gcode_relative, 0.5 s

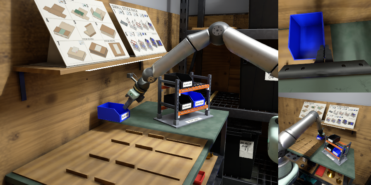R 808 20 961, 62 0 -79, 0 -100 0, 2. Base. Camera 176 1080 1319, 45 -86 -22, -89 -46 0

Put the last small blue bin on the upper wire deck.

G91 G1 X-7.2 Y-2.7 Z8.7 A0.0 B0.0 C0.0 S0.2
